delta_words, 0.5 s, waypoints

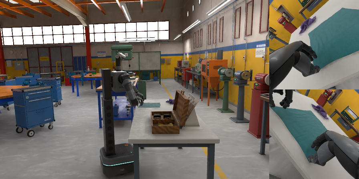R 45 597 2592, 2 100 1, 97 -2 25, 27, tips 17 25 124, 25 68 125, 6 68 124, -13 40 67. L 77 596 2831, 2 100 0, -100 2 -1, 27, tips 17 -25 123, 26 -69 124, 6 -69 124, -13 -40 67. Base. Camera 1429, 0 15 99, 100 3 0

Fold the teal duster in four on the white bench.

R right 2 down 15 open 1t500500500i500500500m500500501r500500500 L right 2 down 14 near 2 open 1t500501500i500500500m500500500r500500501 B500500500
